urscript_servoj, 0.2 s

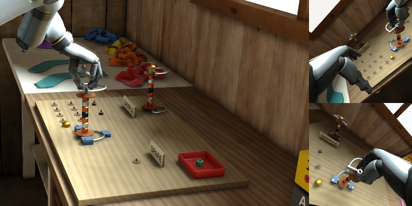R joints 119 40 -106 121 69 -71 121, 518 54 186, 6 0 -100, 98 -18 6, 13, tips 17 31 124, 25 61 125, 6 61 124, -14 43 56. L joints 14 39 16 144 52 -115 23, 441 300 240, -1 0 -100, -99 16 1, 96, tips 17 13 122, 29 -106 123, 6 -107 125, -18 -107 121. Torso joints 671. Base. Camera 116 -1359 630, 39 87 -32, 92 -39 7
servoj([2.0770, 0.6932, -1.8528, 2.1093, 1.2055, -1.2477, 2.1186]) # right
rq_move(221) # right
set_thumb([0.017, 0.031, 0.124]) # right
set_index([0.025, 0.061, 0.125]) # right
set_middle([0.006, 0.061, 0.124]) # right
set_ring([-0.014, 0.043, 0.056]) # right
servoj([0.2437, 0.6825, 0.2805, 2.5074, 0.9016, -2.0081, 0.3989]) # left
rq_move(0) # left
set_thumb([0.017, 0.013, 0.122]) # left
set_index([0.029, -0.106, 0.123]) # left
set_middle([0.006, -0.107, 0.125]) # left
set_ring([-0.018, -0.107, 0.121]) # left
set_torso([0.671])
set_base([0.000, 0.000, 0.0000])

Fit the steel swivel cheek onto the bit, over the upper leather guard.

servoj([2.0665, 0.6848, -1.8594, 2.1103, 1.1889, -1.2471, 2.1327]) # right
rq_move(255) # right
set_thumb([0.019, 0.049, 0.118]) # right
set_index([0.024, 0.050, 0.122]) # right
set_middle([0.006, 0.052, 0.121]) # right
set_ring([-0.013, 0.043, 0.056]) # right
set_base([0.000, 0.000, -0.0001])
